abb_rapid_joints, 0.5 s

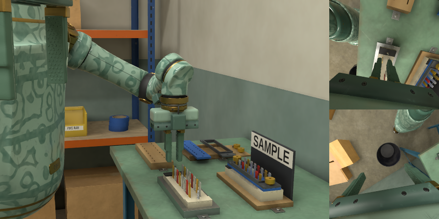R joints 19 136 -15 106 162 -94 29, 341 -483 337, 0 0 -100, 0 100 0, 110. L joints 63 31 -64 115 117 -137 59, 412 119 79, 0 0 -100, 92 39 0, 16. Torso joints 322. Base. Camera 528 -878 384, -14 97 -18, 99 14 1
T_ROB_R: MoveAbsJ [18.6,136.0,-15.4,106.2,162.1,-94.3,28.9], vmax, fine, tool0;
T_ROB_R: g_MoveTo 110.0;
T_ROB_L: MoveAbsJ [63.1,30.8,-63.8,115.2,117.0,-137.1,58.7], vmax, fine, tool0;
T_ROB_L: g_MoveTo 15.5;
Set_torso [321.8];
Set_base [0.0,0.0,0.0];

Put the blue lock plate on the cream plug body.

T_ROB_R: MoveAbsJ [18.6,135.9,-15.4,106.2,162.0,-94.2,29.0], vmax, fine, tool0;
T_ROB_L: MoveAbsJ [56.2,44.8,-52.4,117.5,118.3,-136.3,44.3], vmax, fine, tool0;
T_ROB_L: g_MoveTo 60.2;
